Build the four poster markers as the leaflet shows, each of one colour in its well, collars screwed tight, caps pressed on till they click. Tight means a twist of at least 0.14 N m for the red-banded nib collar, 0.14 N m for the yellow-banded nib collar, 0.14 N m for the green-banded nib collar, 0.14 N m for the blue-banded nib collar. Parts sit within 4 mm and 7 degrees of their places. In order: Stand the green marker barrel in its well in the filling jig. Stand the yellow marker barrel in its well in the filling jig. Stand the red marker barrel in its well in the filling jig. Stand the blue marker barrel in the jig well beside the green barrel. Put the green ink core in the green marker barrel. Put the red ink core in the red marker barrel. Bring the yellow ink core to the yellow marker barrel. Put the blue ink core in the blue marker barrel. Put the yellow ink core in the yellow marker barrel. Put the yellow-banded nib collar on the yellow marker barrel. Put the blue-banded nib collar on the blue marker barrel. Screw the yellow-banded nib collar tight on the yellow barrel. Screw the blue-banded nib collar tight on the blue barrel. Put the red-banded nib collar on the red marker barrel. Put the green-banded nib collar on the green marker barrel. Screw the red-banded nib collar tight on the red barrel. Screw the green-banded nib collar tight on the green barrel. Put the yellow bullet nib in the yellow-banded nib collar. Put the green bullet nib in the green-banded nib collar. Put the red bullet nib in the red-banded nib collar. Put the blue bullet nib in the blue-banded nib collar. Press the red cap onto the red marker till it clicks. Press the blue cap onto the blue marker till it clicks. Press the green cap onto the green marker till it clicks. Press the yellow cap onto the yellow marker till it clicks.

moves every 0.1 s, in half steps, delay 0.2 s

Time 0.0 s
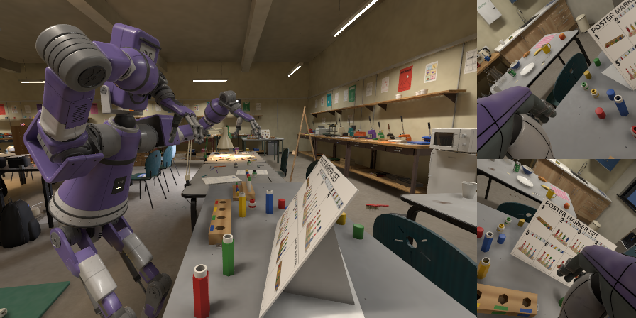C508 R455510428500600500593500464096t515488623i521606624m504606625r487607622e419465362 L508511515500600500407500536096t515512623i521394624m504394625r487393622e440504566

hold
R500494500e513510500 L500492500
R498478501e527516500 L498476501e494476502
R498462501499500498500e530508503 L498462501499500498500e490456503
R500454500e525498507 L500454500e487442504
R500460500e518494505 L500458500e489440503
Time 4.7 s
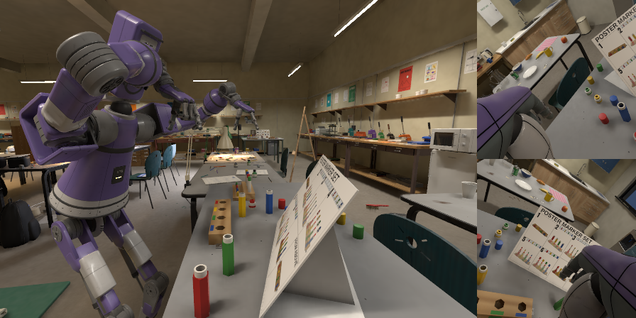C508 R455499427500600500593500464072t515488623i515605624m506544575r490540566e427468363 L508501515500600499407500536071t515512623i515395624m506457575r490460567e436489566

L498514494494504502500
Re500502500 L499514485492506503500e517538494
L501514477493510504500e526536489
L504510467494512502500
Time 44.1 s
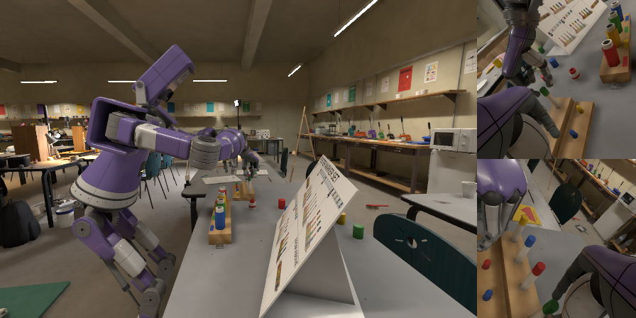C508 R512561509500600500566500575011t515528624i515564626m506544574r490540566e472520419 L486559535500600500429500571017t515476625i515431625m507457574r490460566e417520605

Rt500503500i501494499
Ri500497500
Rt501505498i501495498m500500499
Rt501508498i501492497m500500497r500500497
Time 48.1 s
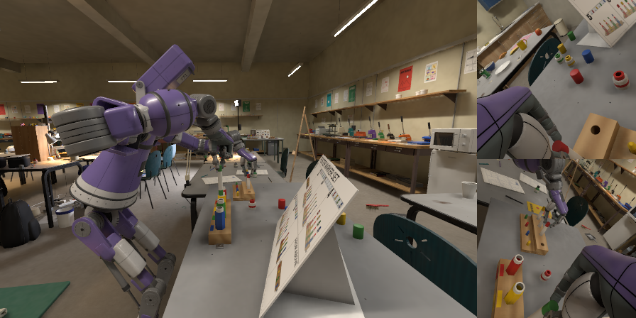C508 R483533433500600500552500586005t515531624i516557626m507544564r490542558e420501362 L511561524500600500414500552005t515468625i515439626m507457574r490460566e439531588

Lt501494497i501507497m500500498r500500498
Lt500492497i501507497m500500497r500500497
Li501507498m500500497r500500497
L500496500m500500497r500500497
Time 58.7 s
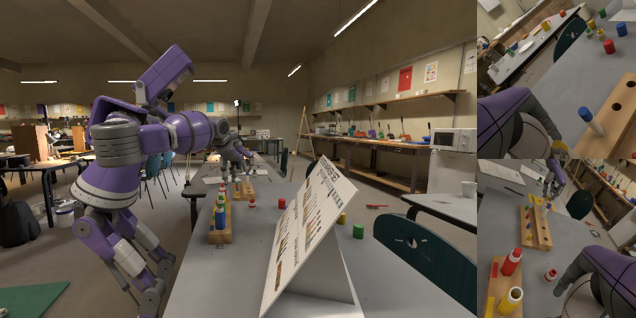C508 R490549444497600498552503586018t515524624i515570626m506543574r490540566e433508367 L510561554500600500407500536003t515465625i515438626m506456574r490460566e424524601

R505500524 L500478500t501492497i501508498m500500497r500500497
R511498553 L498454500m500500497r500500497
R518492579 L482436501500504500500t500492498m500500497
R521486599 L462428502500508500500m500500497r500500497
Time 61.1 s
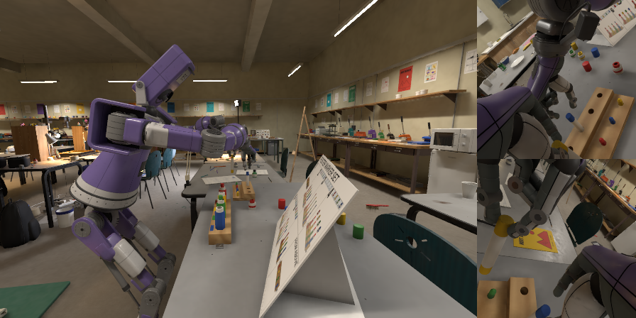C508 R511555539499600500552501585018t515524624i515570626m506543574r490540566e475515448 L489539554500600500412500548002t515464625i515439626m507456565r490458558e409510609

L500500502
hold
hold
hold
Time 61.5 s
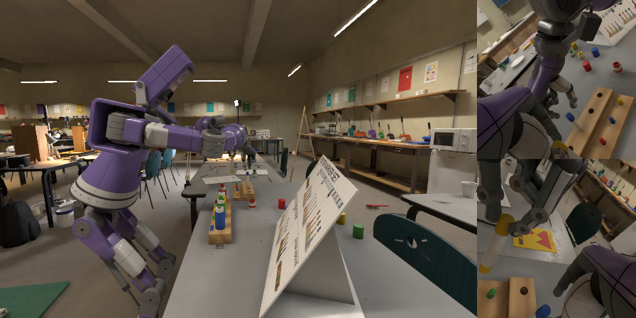C508 R511555539500600500552500585018t515524624i515570626m506543574r490540566e475515447 L489539555500600500412500548002t515464625i515439626m507456565r490458558e409510609

R500506500
R500512500
R500520500
R500522500t500503500i500495499
R500520500t500505500i500492499
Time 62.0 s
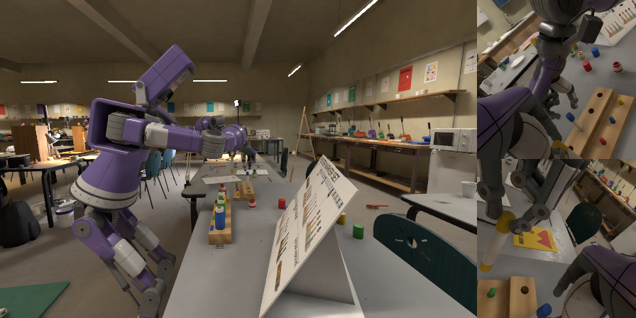C508 R511557539500600500552500585018t515524624i515570626m506543574r490540566e474515447 L489539555500600500412500548002t515464625i515439626m507456565r490458558e409509609

R500516500502500500500t500505500
R500510500t500504500i500495500
Rt500504500i500496500
Rt500504500i500496500
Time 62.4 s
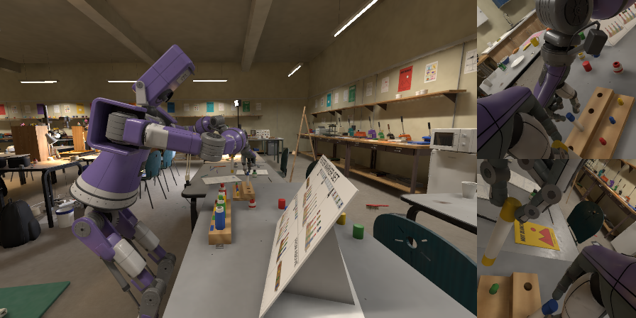C508 R511561539500600500552500585011t515528624i515564625m507543574r490540566e474518447 L489539555500600500412500548002t515464625i515439626m507456565r490458558e409509609

Rt500504500i501495500
Rt500501500i500499500
Rt501504499i501496499m500500499r500500499
Rt501506498i501494498m500500497r500500497
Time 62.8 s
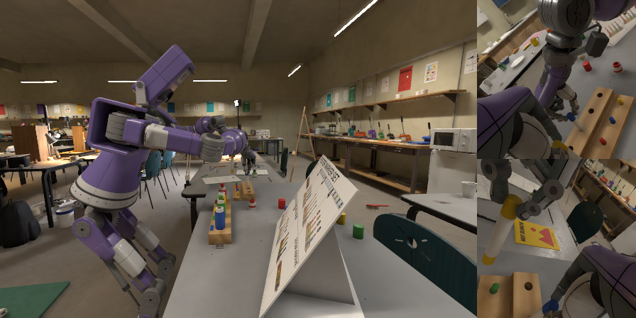C508 R511561539500600500552500585005t515532625i516560626m506544574r490540566e474518447 L489539555500600500412500548002t515464625i515439626m507456565r490458558e409509609

Rt500508498i501493498
R500496500i501493498m500500497r500500497
R500478500m500500497r500500497
R500458498t501507498i501493498m500500497
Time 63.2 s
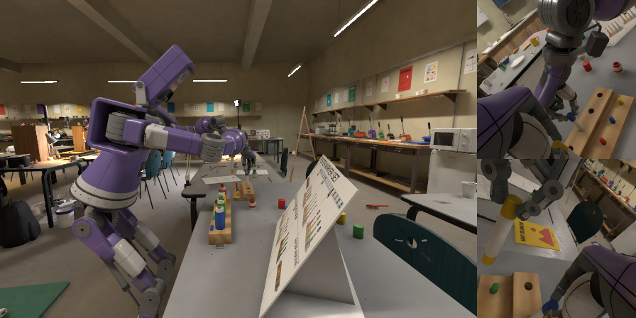C508 R511561539500600500552500585004t515532624i516559625m507544572r490540563e474518447 L489539555500600500412500548002t515464625i515439626m507456565r490458558e409509609

R500440492m500500497r500501497
R499430478500502502500m500500497
R499432448500504502500m500500497r500501498e511462452
R498446418500504500500
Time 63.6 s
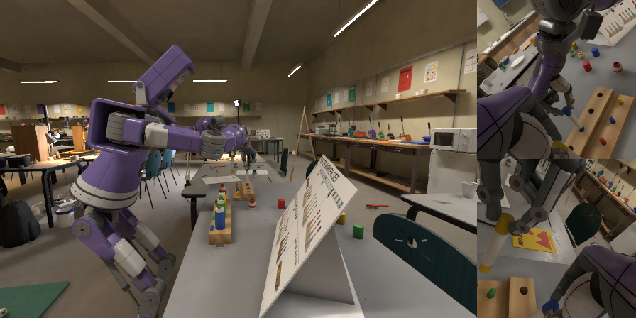C508 R511553538500600500552500585004t515533624i516559625m507544568r490540560e475515446 L489539555500600500412500548002t515464625i515439626m507456565r490458558e409509609

R500458396500504500500
R500470392498506502500m500501499r500501499
R500478392498506502500
R498484390500506502500
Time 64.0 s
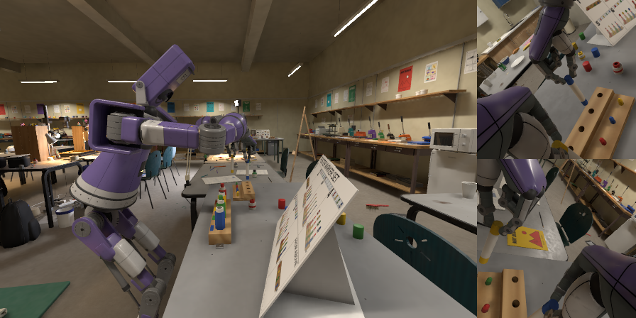C508 R510541522500600501555499584004t515533624i516559626m507544565r490541558e476509431 L489539555500600499412500548002t515464625i515439626m507456565r490458558e409509609

R498494392e473498406
R499502400500504502500
R500508422498504500500
R499510448
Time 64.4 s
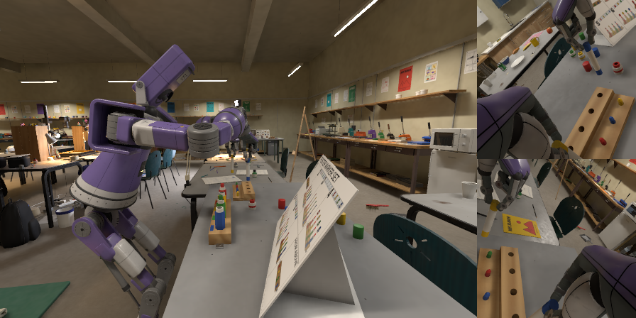C508 R510537499500600501558499581004t515533624i516559626m507545565r490542557e472509411 L489539555500600499412500548002t515464625i515439626m507456565r490458558e409509609

R499508474
R500502492
R500500500500500502500
hold
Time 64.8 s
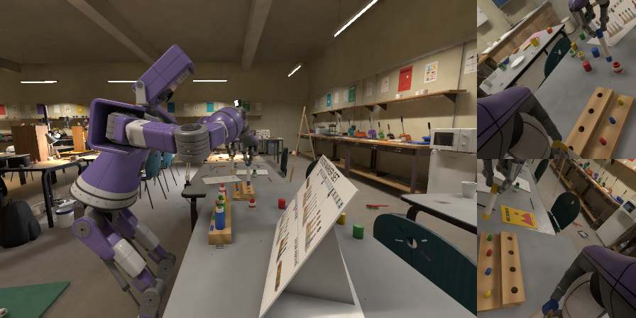C508 R510539486500600500560500580004t515533624i516559626m507545565r490542557e467510400 L489539555500600500412500548002t515464625i515439626m507456565r490458558e409509609

B500500499
B500500492
B500500478
B500500462
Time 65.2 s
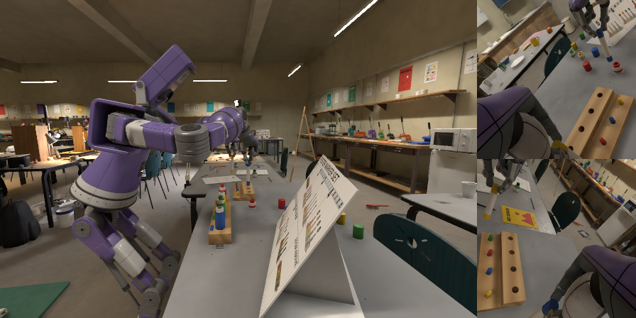C508 R510539486499600500560500580004t515533624i516559626m507545565r490542557e467510400 L489539555500600500412500548002t515464625i515439626m507456565r490458558e409509609

B500499448
B499499439
B499500432
B500500429
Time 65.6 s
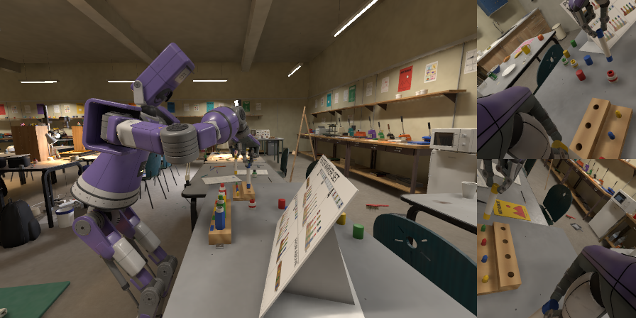C508 R509539472500600500568500574004t515533624i516559626m507545565r490542557e458510392 L495539543500600499417500556002t515464625i515439626m507456565r490458558e422509605

B500500430
B500499436
B500499447
B499500459
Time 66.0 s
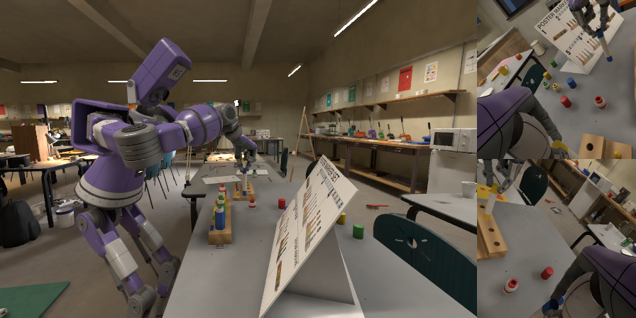C508 R504539445500600500582500558004t515533624i516559626m507545565r490542557e436510377 L505539517500600500431500572002t515464625i515439626m507456565r490458558e446509594

B499500473
hold
hold
L502500499
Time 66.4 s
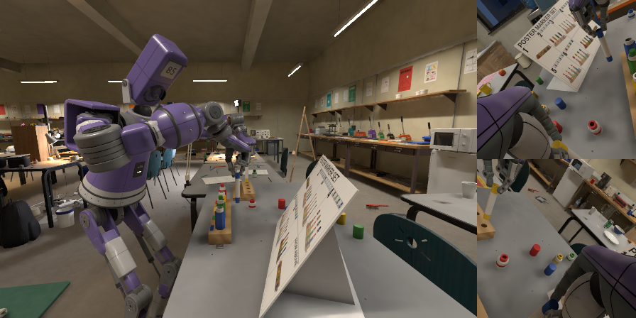C508 R497539429500600501588500547004t515533624i516559626m507545565r490542557e422510371 L508539501500600500441500581002t515464625i515439626m507456565r490458558e460510584

Rt502507498
hold
hold
R483484481 L486492477500506500500
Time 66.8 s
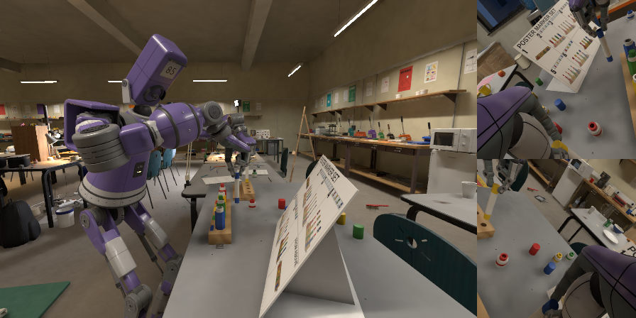C508 R498539429500600500588500547004t515533624i516559626m507545565r490542557e422510371 L508539500500600500441500581002t515464625i515439626m507456565r490458558e460510584

R464468459 L474482452500514500500
R446458436 L462468429500524500500
R439460426500498500500 L452460416500532500500
R453488444500498500500 L447460409500534500500
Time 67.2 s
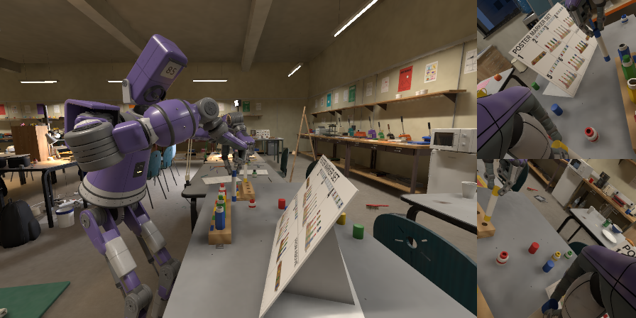C508 R494535425500600500588500547004t516533624i516559626m507545565r490542557e418509368 L505537496500600499445500584002t515464625i515439626m507456565r490458558e463512581

R471514467 L445464404500538500500
R488516486 L447470403500538500500
R496506495 L447478403500538500500
L448494405500540500500
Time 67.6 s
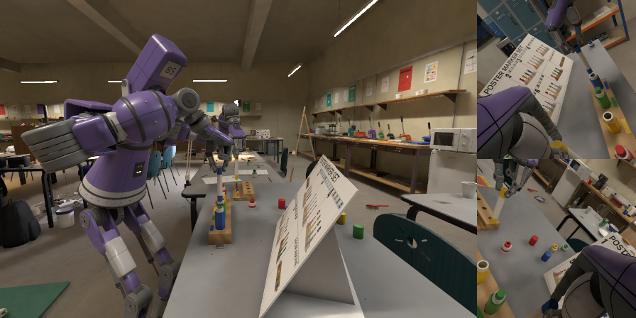C508 R484532413501600500588499547004t516533624i516559626m507545565r490542557e405508361 L494529476500600500468500595002t515464625i515439626m507456565r490458558e477517563

L452512414500538500500
L470530448500524500500e510514455
L486538477498512501500
L497526497
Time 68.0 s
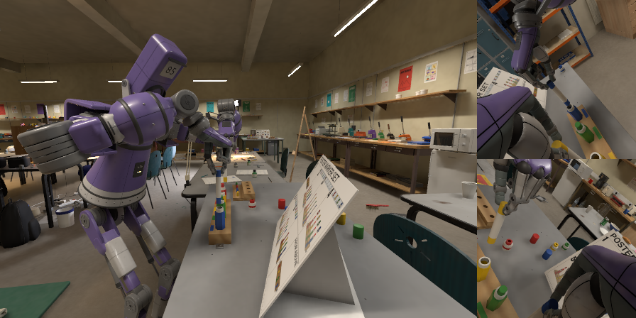C508 R483533413500600500588500547004t516533624i516559626m507545565r490542557e404508361 L483528456500600500497500600002t515464625i515439626m507456565r490458558e486519542

hold
hold
hold
R502504499 L500504500
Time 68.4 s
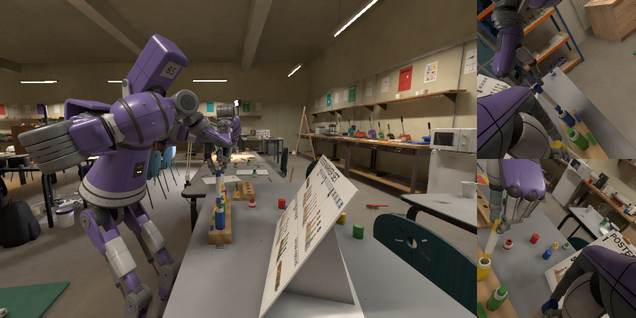C508 R483533413500600500588500547004t516533624i516559626m507545565r490542557e404508361 L481533453500600500502500600002t515464625i515439626m507456565r490458558e485522541

R502508499 L500508500498500501500
R501514497502500499500t500507498i501492497 L500512500496500500500
R501516497 L500514500496500500500
R501516497 L500516500
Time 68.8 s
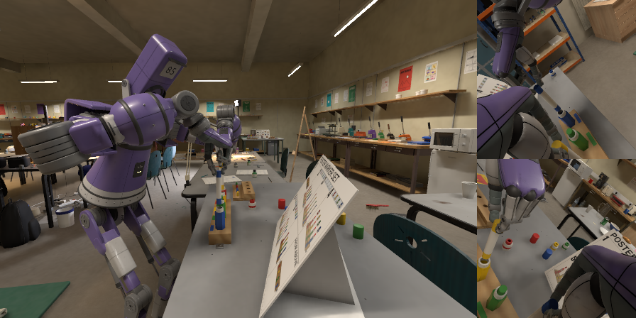C508 R483534413500600500588500547004t516533624i516559626m507545565r490542557e404509361 L481534453500600499502501600002t515464625i515439626m507456565r490458558e485522542

R500516500 L500516500
R500514500 L500514500
R500510500 L500512500
hold
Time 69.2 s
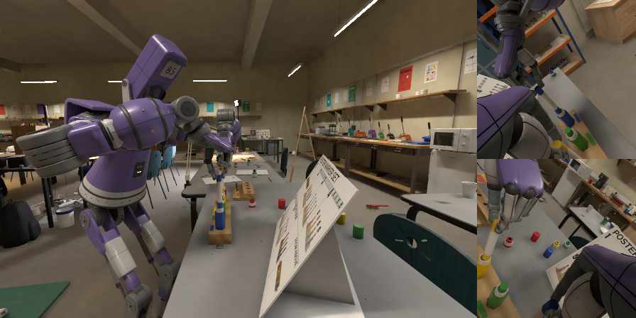C508 R484537412500600501588499547004t516533624i516559625m507545565r490542557e403510360 L481537453500600497502503600002t515464625i515439626m507456565r490458558e484525543

L500504500
Lt500497499
Lt500503501i500497501m499501510r500502508
Lt500500502i500500502
